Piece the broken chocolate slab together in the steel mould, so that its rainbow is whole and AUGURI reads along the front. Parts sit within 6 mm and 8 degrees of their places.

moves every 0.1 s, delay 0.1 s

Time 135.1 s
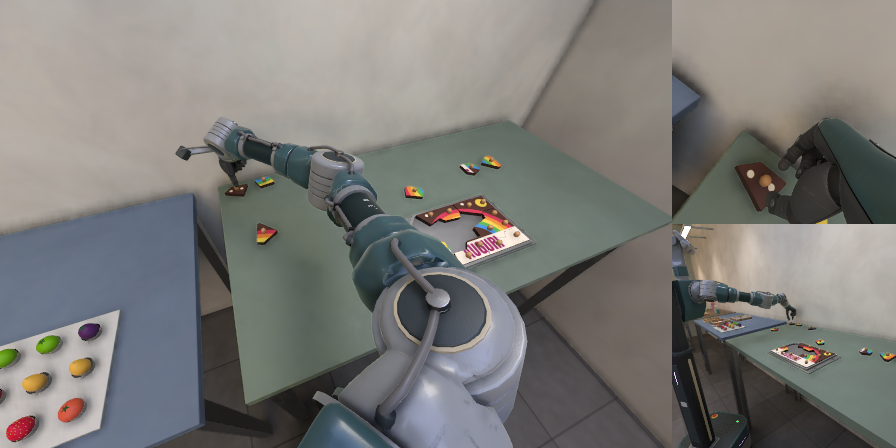C549 R419630410500600498457502590014t515526625i515567626m506543574r490540566l478539560e500575343 E445549

R500503500501499501500
hold
hold
hold
hold
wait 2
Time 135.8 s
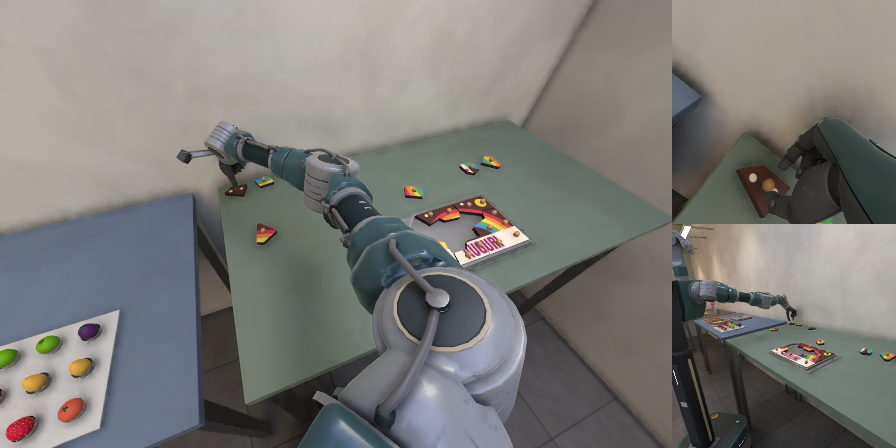C549 R417633411500600499456500590014t515526625i515567626m506543574r490540566l478539560e498576343 E445549

R501498498
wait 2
R501499498
hold
R501502498
R501507498e495500499
R500511497t500506500i500493500
R500510498
R501508498t500506500i500493500
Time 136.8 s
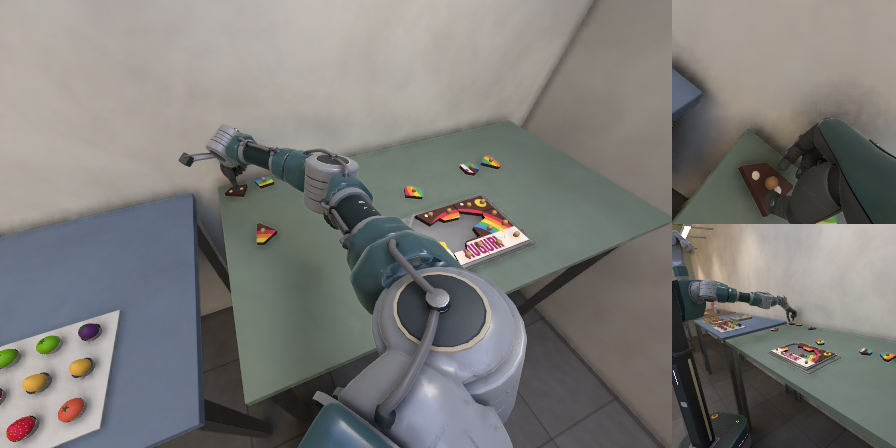C549 R417635411499600499456500590013t515527625i515566626m506543574r490540566l478539560e498577342 E445549

R501504498t500505500i501493500
R501501498t500505500
Rt500501500i501497499
R501500498t500505498i501493497m500500499r500500499l501500499
Rt501507498i501491497m500500497r500500497l501500497
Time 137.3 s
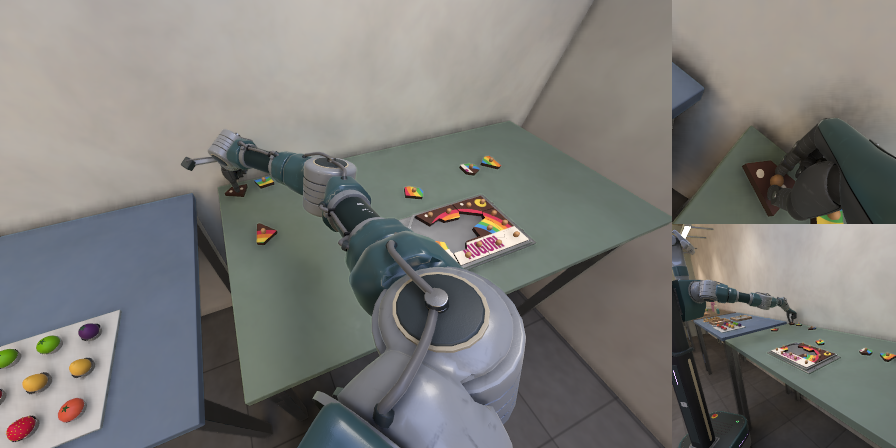C549 R417638411499600500456500590003t515533625i516559627m506543574r490540566l478539560e497578342 E445549

Rt501508497
Rm500500497r500500497
Rm500500497r500500497l501500497
Rm500500497
Rm500500497r500500497
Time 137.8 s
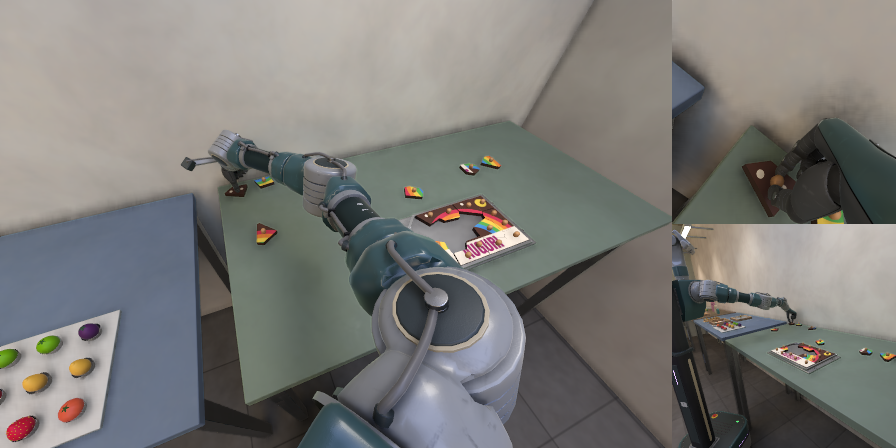C549 R417638411499600500456500590003t515533624i516558626m506544570r490540561l479539555e497578342 E445549

Rm500500497r500501498l500501498
hold
Rm500500497r500501498
hold
Rm500501498r499501499l500501499
hold
R501498498
R503491498r500501499
R506481498
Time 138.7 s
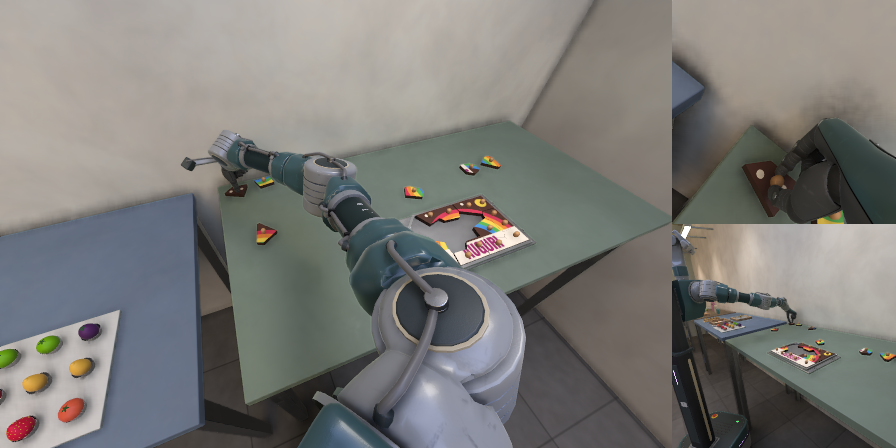C549 R417638411500600500456500590003t515533624i516558626m506545564r490541558l478541552e497578342 E445549

R518469497500497500500
R532464495500494500500
R550473494500492500500
R560486492500490500500e568491507
R566497491499489500500e570489502
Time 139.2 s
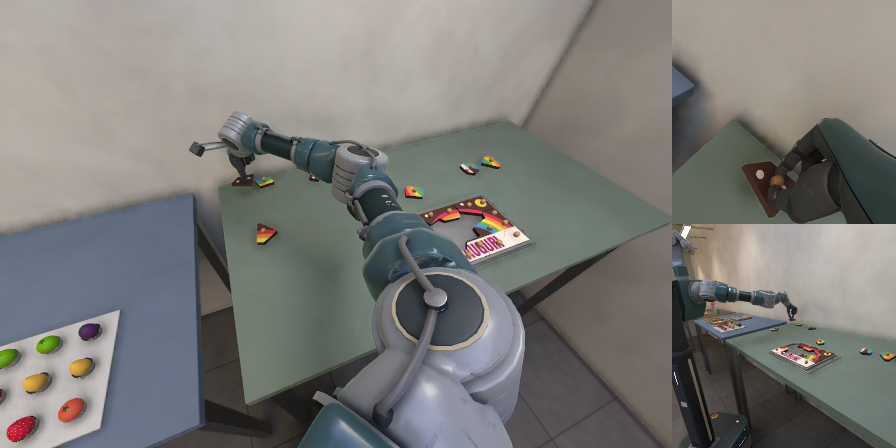C549 R429625410500600500450500587003t515533624i516558626m506545564r490542557l478541552e515574347 E445549

R566499489499488500500
R565500487499488500500
R564499485500488500500
R565499484500489500500
R565499484499489500500
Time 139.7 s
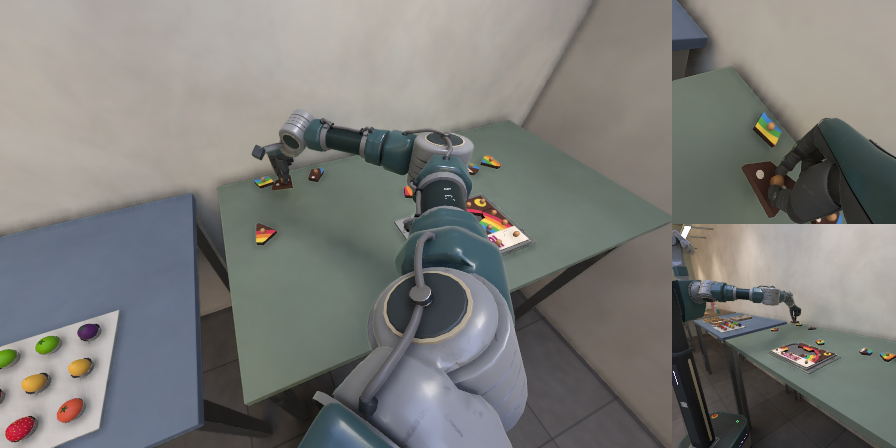C549 R461625406500600500434500575003t515533624i516558626m506545564r490542557l478541552e549566344 E445549

R564499483499489500500
R563500481499489500500
R563500479500490500500
R563499479500490500500e532466473
R563499478499490500500
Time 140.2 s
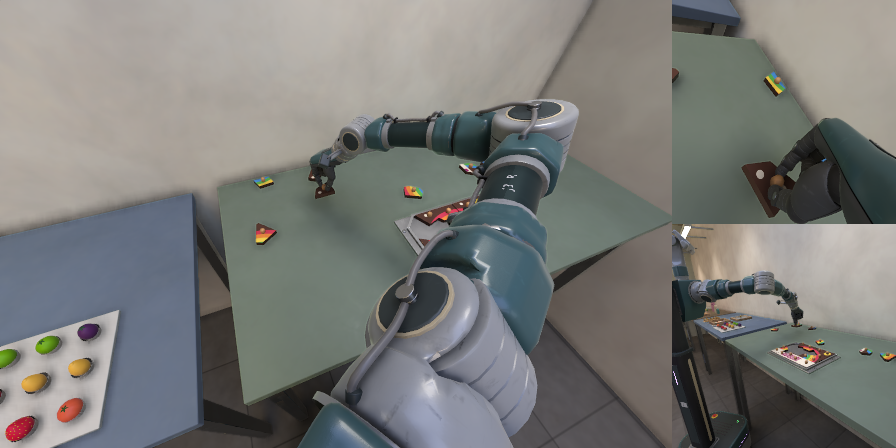C549 R493625398500600500421500562003t515533624i516558626m506545564r490542557l478541552e572547333 E445549

R562500477499490501500
R562500476500490501500
R560500475500489500500
R560499474499489500500
R559500474499490500500
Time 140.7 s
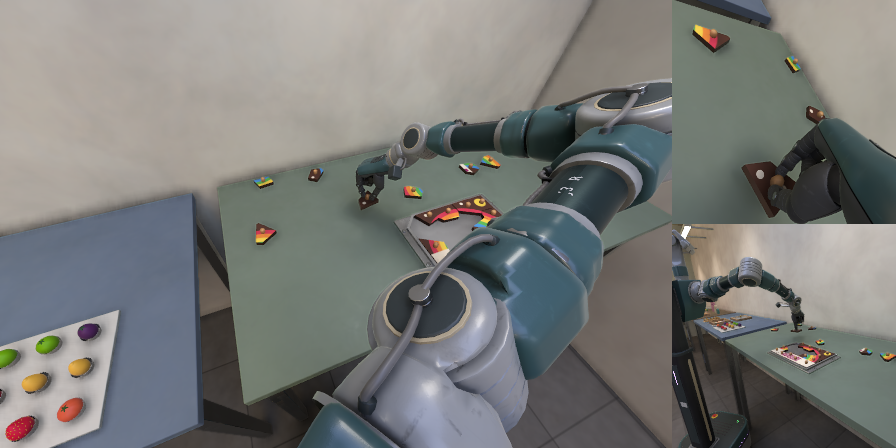C549 R522625388499600500413499549003t515533624i516558626m506545564r490542557l478541552e588538317 E445549

R558500473500490500500
R556501473500490500500
R548506477500492500500
R536511482499494500500
R521515489499496499500
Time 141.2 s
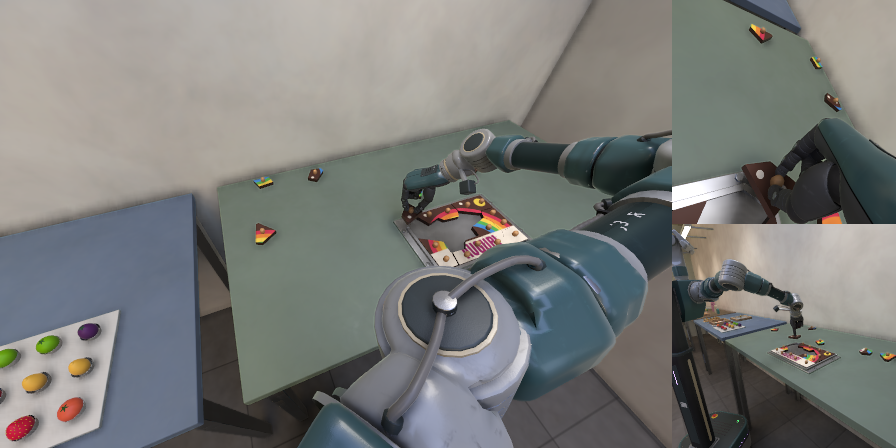C549 R554626375498600500405498532003t515533624i516558626m506545564r490542557l478541552e599541300 E445549

R509515494
R502510498
hold
hold
hold
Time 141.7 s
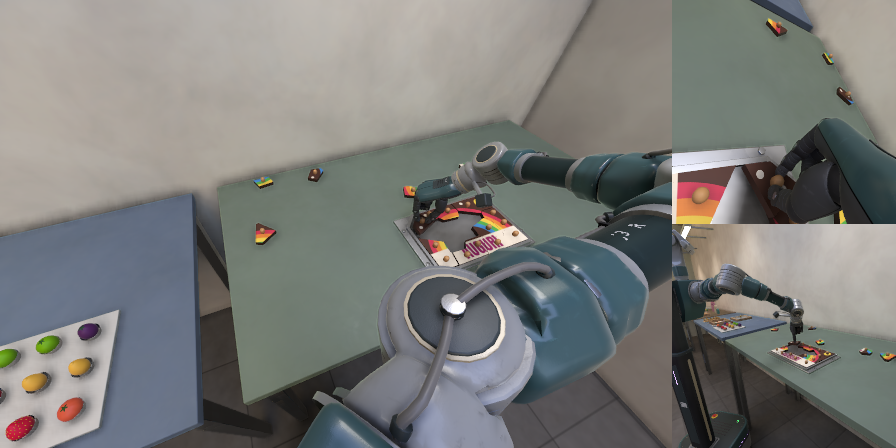C549 R560631372499600499404499529003t515533624i516558626m506545564r490542557l478541552e600544298 E445549

hold
hold
R497500500
hold
R497499500
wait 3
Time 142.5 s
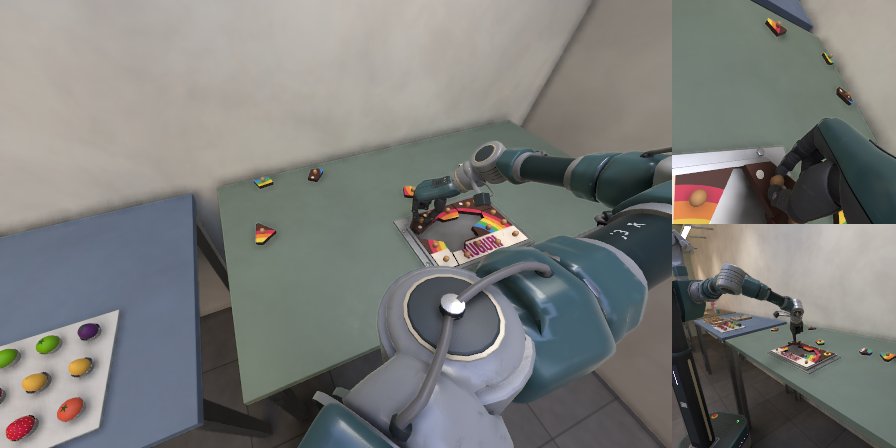C549 R560631372499600499404500529003t515533624i516558626m506545564r490542557l478541552e600544299 E445549

R499500499501500501500
R500501498502500503500t502507498i501492497
R500502498502500504500e503513495
R500503499e503516495
R499504499
R498505499
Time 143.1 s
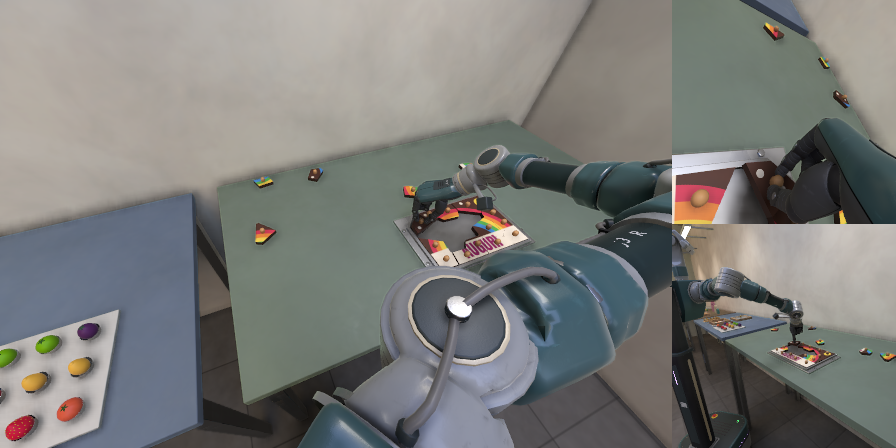C549 R560632372495600501404495529003t516533624i516557626m506545564r490542557l478541552e601548296 E445549

R498506500500500500500
R497505501
R497503501
R497502501
R498501501
